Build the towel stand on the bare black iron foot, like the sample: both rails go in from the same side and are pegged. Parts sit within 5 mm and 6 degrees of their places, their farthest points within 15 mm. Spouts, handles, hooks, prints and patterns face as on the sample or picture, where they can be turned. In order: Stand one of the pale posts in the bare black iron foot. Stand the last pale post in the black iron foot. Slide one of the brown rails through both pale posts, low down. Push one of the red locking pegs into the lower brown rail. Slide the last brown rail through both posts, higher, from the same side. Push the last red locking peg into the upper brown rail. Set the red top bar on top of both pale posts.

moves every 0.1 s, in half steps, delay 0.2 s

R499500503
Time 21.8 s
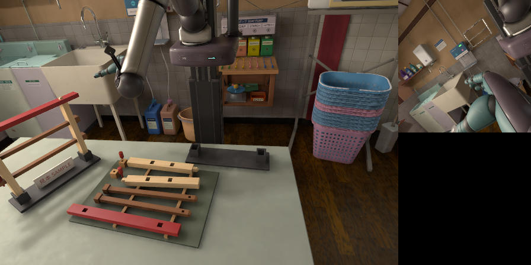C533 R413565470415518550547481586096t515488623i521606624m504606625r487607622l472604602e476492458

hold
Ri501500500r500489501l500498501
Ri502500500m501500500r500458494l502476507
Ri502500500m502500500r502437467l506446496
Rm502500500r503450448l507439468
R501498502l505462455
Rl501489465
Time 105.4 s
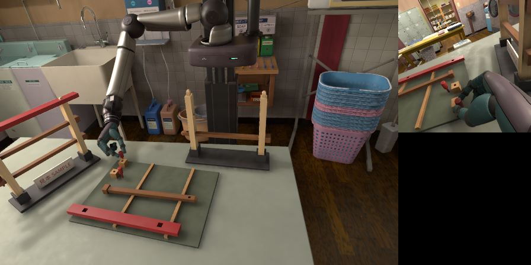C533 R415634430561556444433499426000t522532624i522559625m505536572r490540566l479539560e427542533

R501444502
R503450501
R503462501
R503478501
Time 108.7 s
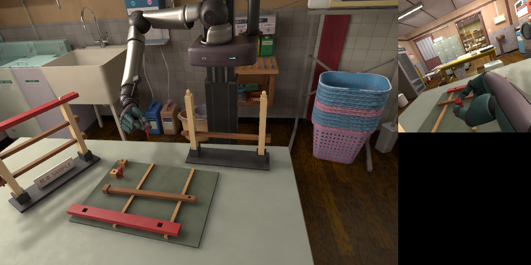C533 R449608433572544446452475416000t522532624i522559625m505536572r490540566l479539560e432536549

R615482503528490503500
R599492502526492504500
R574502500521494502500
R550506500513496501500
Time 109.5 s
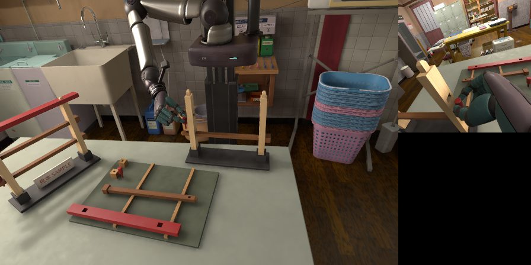C533 R478606434575556465460495408000t522532624i522559625m505536572r490540566l479539560e431527546

hold
hold
R500502500
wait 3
R503502501501500502500
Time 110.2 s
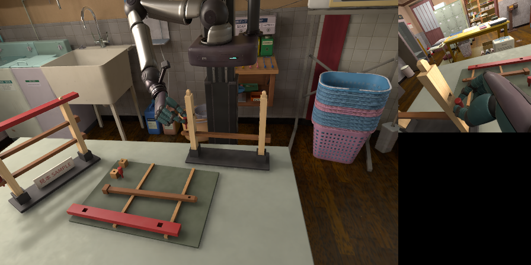C533 R478606434575556465460495408000t522532624i522559625m505536572r490540566l479539560e431528546

R503504501
R504506500
R504510500
R504512498502500499500
R504514498
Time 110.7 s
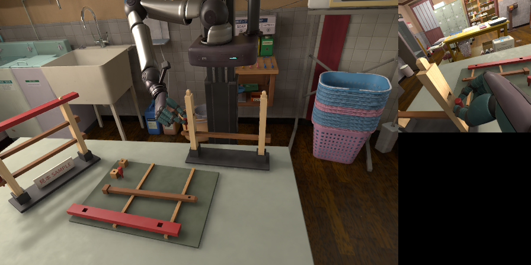C533 R478607434574557465460496408000t522532624i522559625m505536572r490540566l479539560e431529546

R502512499
R503508501
hold
hold
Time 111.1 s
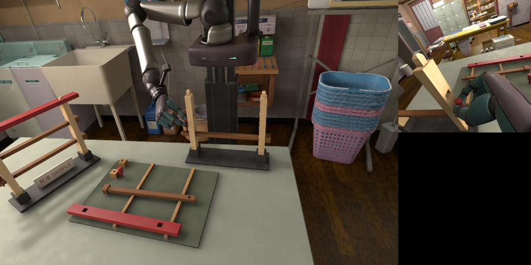C533 R478609434575557466460497408000t522532624i522559625m505536572r490540566l479539560e430530545

hold
Rt504493500i500508500
Rt506489500
Rt507486499i499508500
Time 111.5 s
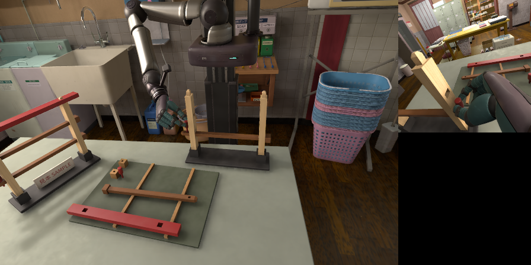C533 R478609434575557466460496408000t522532624i522559625m505536572r490540566l479539560e430530545

Rt500497500i500504500
Rt496503500i500501500
Rt494506501i500499500
hold
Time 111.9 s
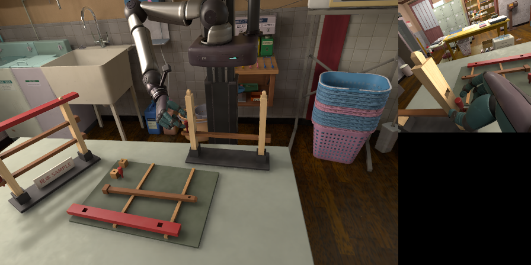C533 R478609434575557466460497408016t528521624i521567625m505536572r490540566l479539560e430530545

hold
hold
hold
R502496499501494502500
R501490497503488501500e493452455
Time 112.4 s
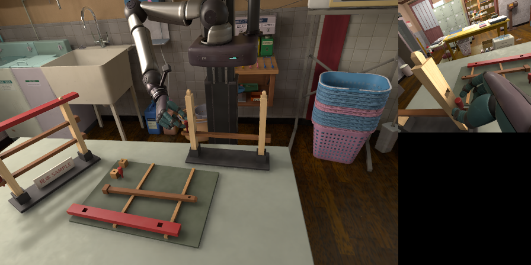C533 R478609434575557466460497408010t522526625i521566625m505536572r490540566l479539560e430530545

R500482496504482500500e492420429
R501478493504478500500e497412418
R502476495504478500500e502422425
R502480495504482498500
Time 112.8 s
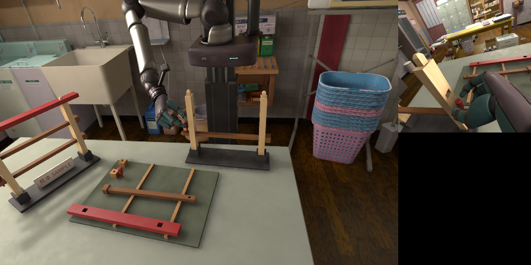C533 R478608434577558472467498406010t522526625i521566625m505536572r490540566l479539560e429520536

hold
R502494499502494499500
hold
hold
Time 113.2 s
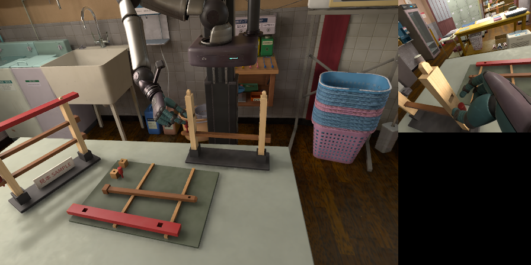C533 R478605433579558480476500403010t522526625i521566625m505536572r490540566l479539560e430513529

hold
Rt500516499i500492500
hold
Ri500491500
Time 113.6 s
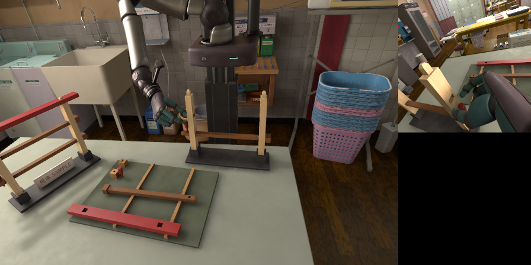C533 R478605433579558482477500403009t522527625i521566625m505536572r490540566l479539560e430512527

Ri500489498
hold
hold
Ri499496498
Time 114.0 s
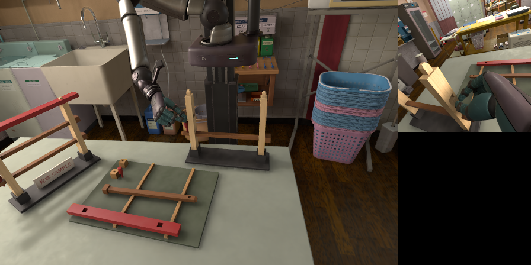C533 R478605433579558482477500403000t522541624i521554625m505536572r490540566l479539560e430512527

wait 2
R503502501
R503508503i500497499
R503512503
R503516501
R503514501
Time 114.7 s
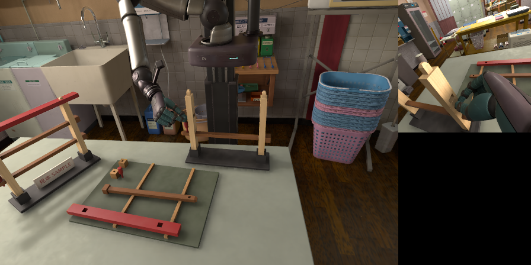C533 R478605433579558482477500403000t522540624i521553624m505536572r490540566l479539560e430513527

R503512501t499502499
Rt498504498
Rt499503499
hold
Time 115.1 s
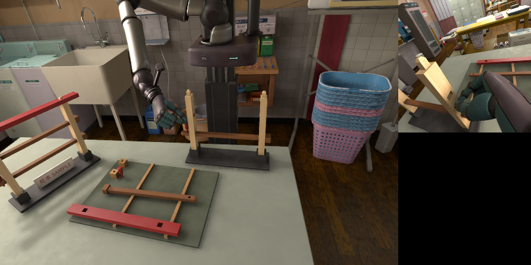C533 R479607433580558482477500403000t523541624i521553624m505536572r490540566l479539560e429515527

Rt500502500
hold
hold
R503504501
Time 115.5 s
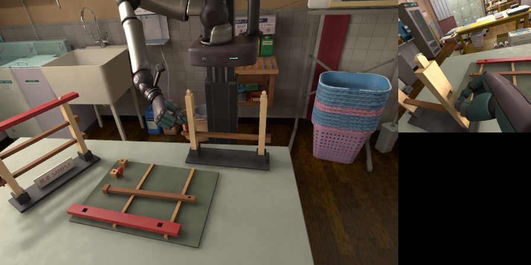C533 R479608433579558482477500403000t522541624i521553624m505536572r490540566l479539560e429515527

R503506501t499502499
R503512501
R503514501
R502514499
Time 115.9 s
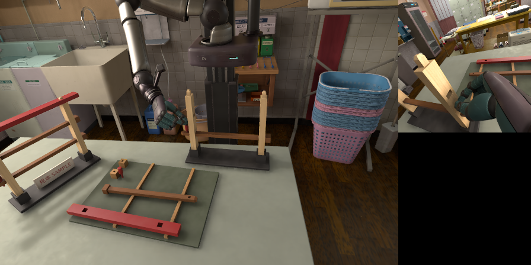C533 R479609433579558482477500403000t522541624i521553624m505536572r490540566l479539560e429516527

R502512499
hold
R503504501t498503499i500496498
Rt497504499i499493497
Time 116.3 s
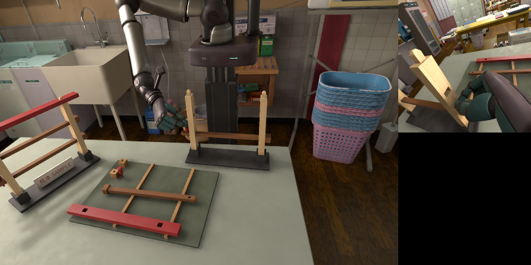C533 R479610433580558482477500403000t523541624i521553624m505536572r490540566l479539560e428518527

Rt495506499i499491496
Rt494507498i499488494
Rt493508497i499487493
R503500501t495509496i500493497
R503494501t497510496i500497499
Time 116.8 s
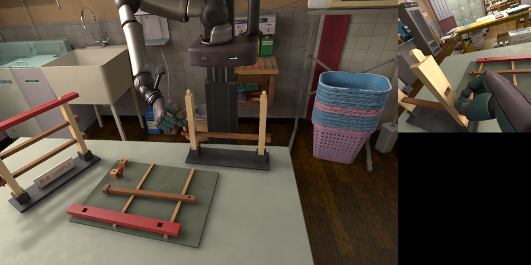C533 R479610433580558482477500403000t523541624i521551623m505536572r490540566l479539560e428518527

R499486503t499511496i500497499
R493478503t499505498i500497499
R475476507t500501500
R459480512
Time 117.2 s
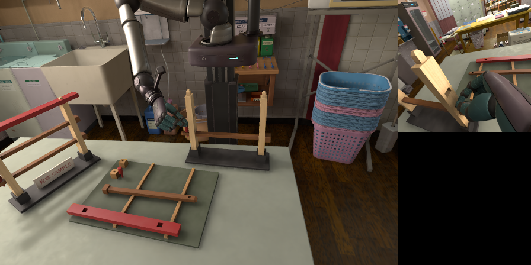C533 R478609433579558482477500403000t521543623i521554624m505536572r490540566l479539560e429516527

R455486511t500501500
R463488510
R477494508
R491496504
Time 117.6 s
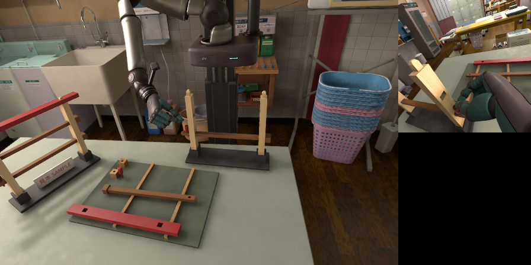C533 R472606435579558482477500403000t522540624i521552624m505536572r490540566l479539560e430511528

hold
hold
hold
R495496498502500504500t493485500i502514501m500509536
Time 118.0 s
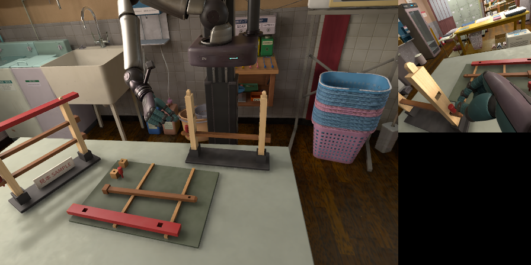C533 R470605435579558482477500403000t522540624i521552624m505536572r490540566l479539560e431510528

R487496490504500509500m501528550
R472496475508498518500i502514501m503532543
R461500461512496527500i501506501m503521518
R451508443516494537500m500510505
R447516430518494545500
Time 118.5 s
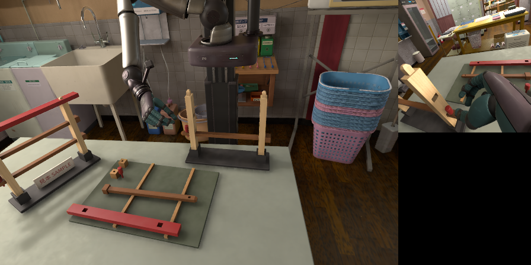C533 R467605434577562483477501403020t515527624i523566625m507558620r490540566l479539560e431507525

R447522421517494549500m499503501
R448526418516494550500
R450528417514494551500
R450528417515494553500
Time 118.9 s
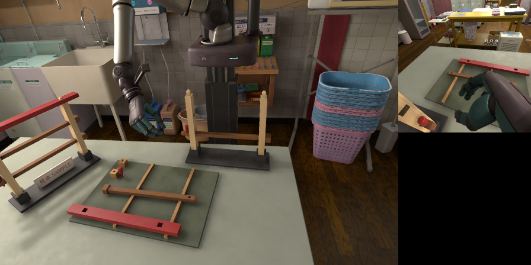C533 R457608423560580493480506402028t515525624i524568626m507568625r490540566l479539560e435499509

R453526418511496554500
R453526420510496557500
R455528424508496558500
R454528426506496558500
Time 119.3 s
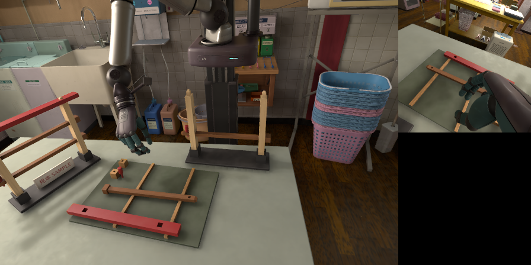C533 R446615407530595503481509402028t515525624i524568626m506568625r490540566l479539560e445494484

R457532432505498561500
R460534439503500562500
R466536449502502558500
R471538460501502552500e566540418
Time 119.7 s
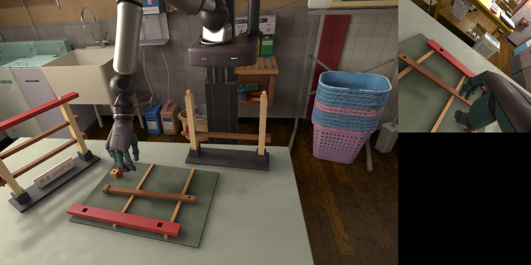C533 R438620396500600507481507402028t515525624i524568626m506568625r490540566l479539560e455494469

R479534477500500539500e547540439
R484526489501500528500e530532460
R492514497500500515500e518518477
hold
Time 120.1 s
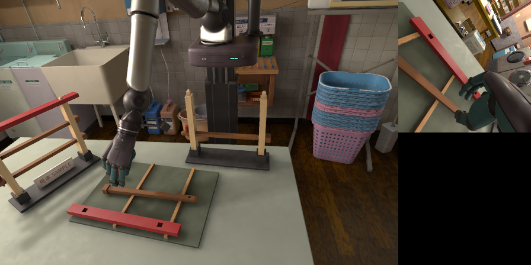C533 R431626387468594508479501402028t515525624i524568626m506568625r490540566l479539560e468501453

hold
hold
hold
hold
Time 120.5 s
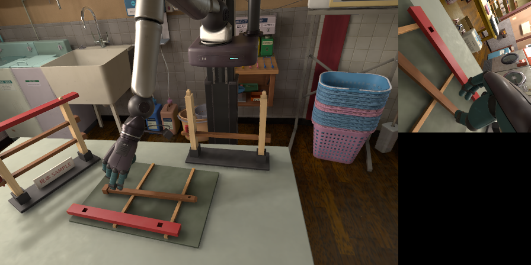C533 R430627387463593508479500402028t515525624i524568626m506568625r490540566l479539560e469502451

R500500504
hold
R500500504
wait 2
R499504503
R497512503500502500500
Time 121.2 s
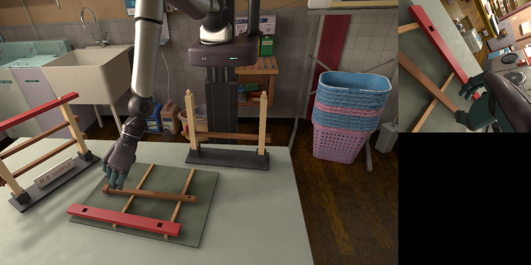C533 R430628387463593508479500402028t515525624i524568626m506568625r490540566l479539560e468502452

R495526504
R494538505
R491542504
R491542504
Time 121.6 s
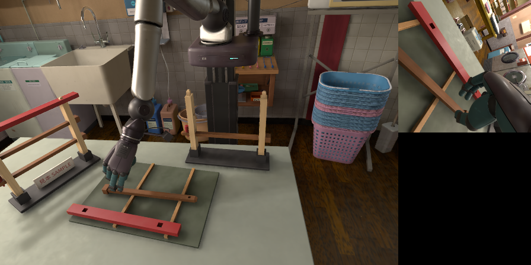C533 R429631387463593508478500402028t515525624i524568626m506568625r490540566l479539560e468504451

R495532502
R497522503
R499510503
R499504503
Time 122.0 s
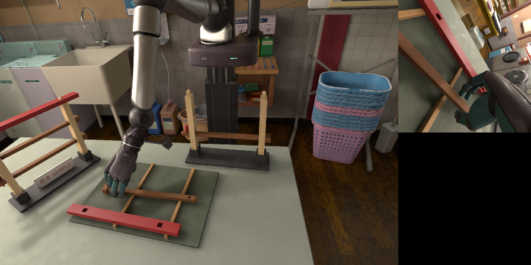C533 R428637388463593508478500402028t515525624i524568626m506568625r490540566l479539560e465510450

hold
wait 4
R501496502
hold
hold
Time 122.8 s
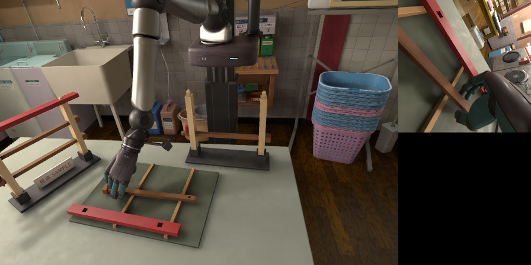C533 R428638388463593508478500402028t515525624i524568626m506568625r490540566l479539560e464512450

hold
Rt501507500i497493500m498493500
Rt501510500m498491500
Ri498492500m498492500
hold
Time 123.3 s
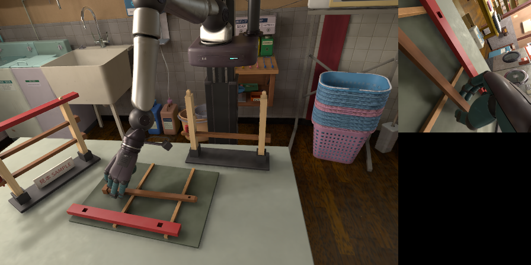C533 R428638388463593508478500402017t516531624i521563626m505563625r490540566l479539560e464511450

Rt500505500i500496500m500495500
Rt500508499i500494498m500494499
Rt500511498i500493497m501493498
Rt501514497i500491497m501492497
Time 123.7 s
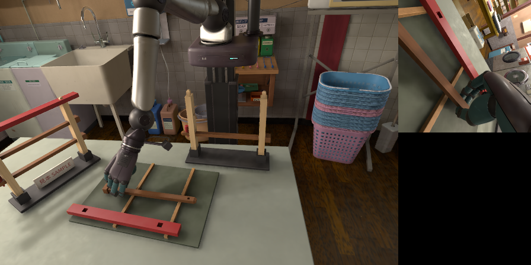C533 R428638388463593508478500402012t516532625i521560626m504559626r490540566l479539560e464511450

Rt501516495i499491497m501493496
Rt501518494i499490497
hold
hold
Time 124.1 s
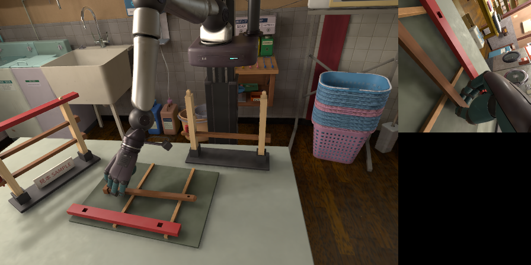C533 R428638388463593508478500402011t516533626i521559626m505558626r490540566l479539560e464511450

R501496502
R501490502
R501478502
R501464502
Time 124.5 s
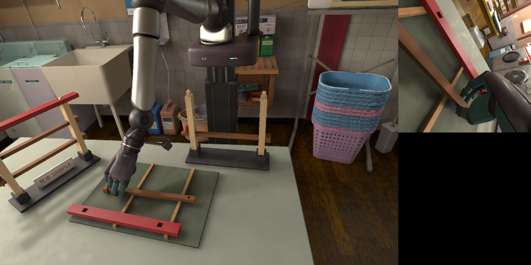C533 R428638388463593508478500402011t516533625i521559626m505559626r490540566l479539560e464511450

R501450502
R500442500
R501450502
R501462502
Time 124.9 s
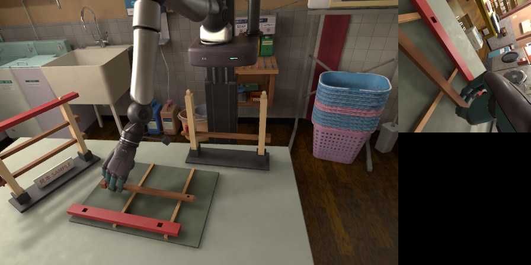C533 R428632388463593508478500402011t516533625i521559626m505558625r490540566l479539560e466507451

R501478502
hold
hold
hold
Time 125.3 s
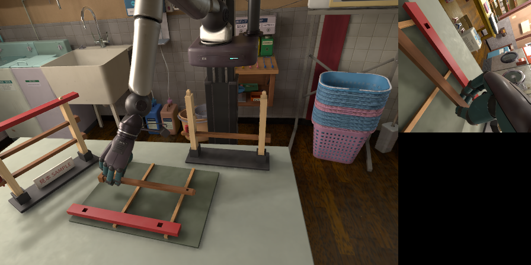C533 R428626388463593508478500402011t516533625i521559626m505558625r490540566l479539560e469501452

R510494502499498498500
R524490505500492496500
R545480508502482490500
R566470510504474485500
R584456513504466481500
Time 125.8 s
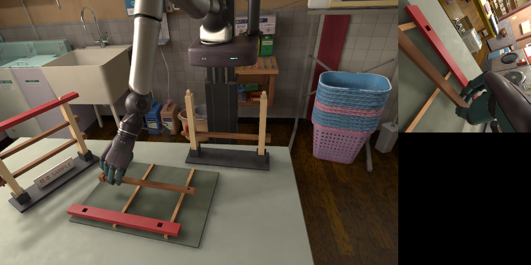C533 R430625388465593508481501402011t516533625i521559626m505558625r490540566l479539560e468499454

R596446514505460476500
R599438515504456474500
R597432516503454472500
R597430516500452471500
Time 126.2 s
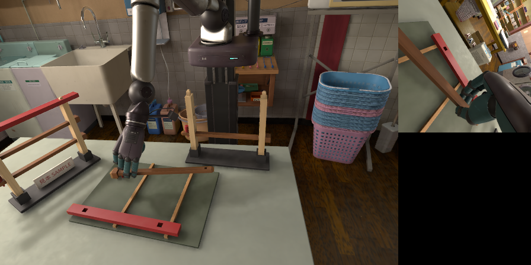C533 R442619389472596505498504400011t516533625i521559626m505558625r490540566l479539560e464493461

R594428515498452470500
R594428515498452470500e460490564
R592428516496454471500e467494554
R594430515493454470500e470502546
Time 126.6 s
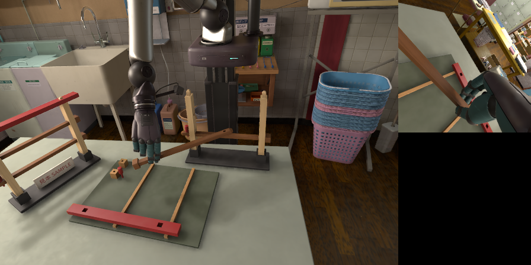C533 R460608391487599500526503404011t516533625i521559626m505558625r490540566l479539560e457487473

R596432514491454471500e466512541
R596434514491452469500e465520535
R596436514489454470500
R598440513487454471500
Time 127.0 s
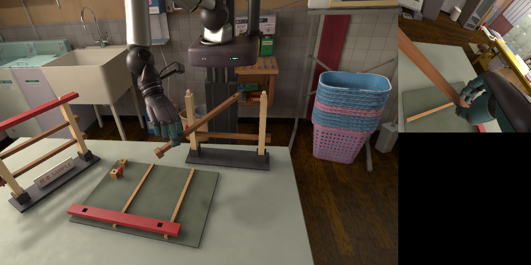C533 R477596394504600496551494414011t516533625i521559626m505558625r490540566l479539560e452486482

R600442513485454472500
R602446514483454472500
R602450512482456473500
R604454513479456477500
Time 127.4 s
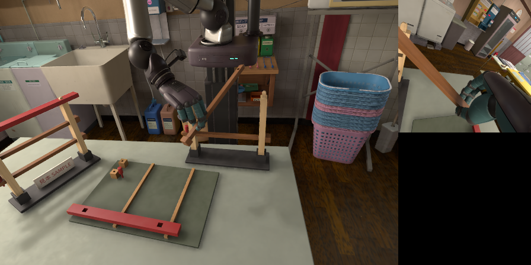C533 R497584396525596492573476436011t516533625i521559626m505559625r490540566l479539560e445492486

R606456512477456477500
R610462510475456478500
R611466509475456478500
R613472509472456482500
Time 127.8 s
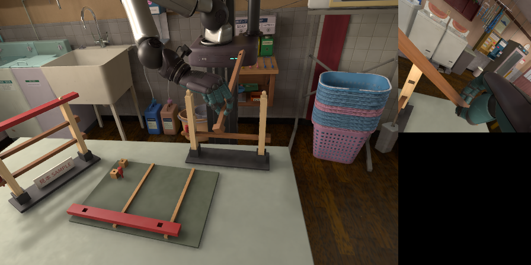C533 R515576397541591489582458461011t516533625i521559626m505559625r490540566l479539560e442501483

R614476511471458484500
R616480510470458487500
R618486509469458490500
R618492509467458495500e545534423
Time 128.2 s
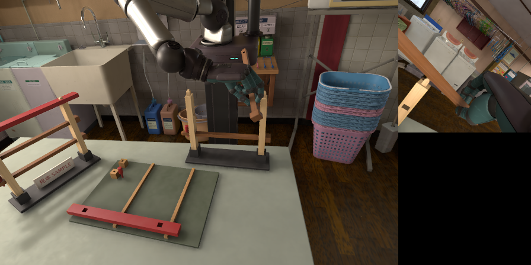C533 R535571399553584487583446491011t516533625i521559626m505559625r490540566l479539560e443511473

R619498506466458498500e555528421
R619504506467458499500e566522418
R619508506468458501500e575522418
R617516507468458506500
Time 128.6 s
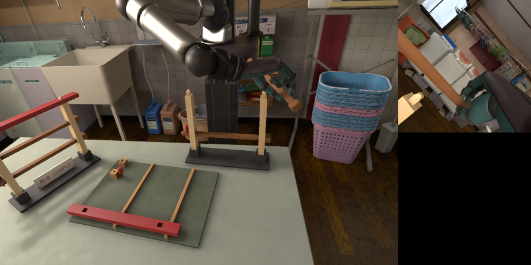C533 R556570400559579485580444523011t516533625i521559626m505559625r490540566l479539560e452516460

R614520506466458508500
R612528505466458513500
R610532506468458516500
R607538505470458520500
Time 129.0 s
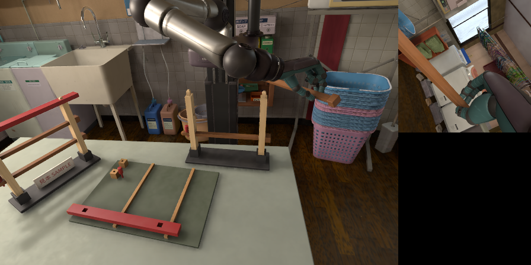C533 R576573400560578485572454552011t516533625i521559626m505559625r490540566l479539560e468518446

R605542504470456522500
R598550504471454524500
R592554505473454527500
R581560505476454530500
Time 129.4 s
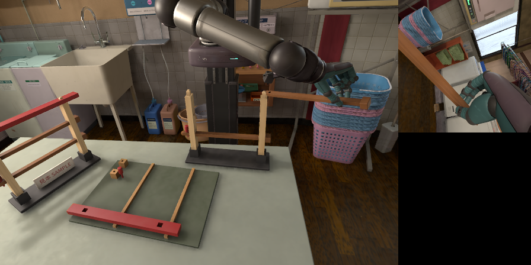C533 R595580400555583486559474577011t516533625i521559626m505559625r490540566l479539560e490518436

R567560507478452534500
R545558508482456532500
R524550509485460531500
R504536509488472523500
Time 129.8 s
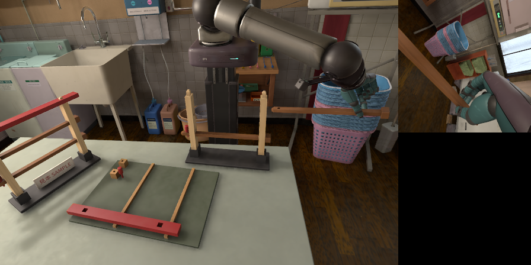C533 R607590401545589488540493591011t516533625i521559626m505558625r490540566l479539560e510520433

R493522510492480517500
hold
hold
hold
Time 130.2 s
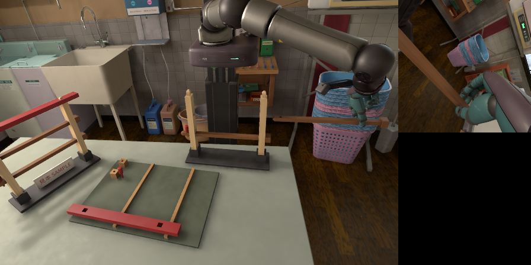C533 R610598402533594488522504598011t516533625i521559626m505558625r490540566l479539560e524521433

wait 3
R497498503
hold
hold
R497498503
hold
hold
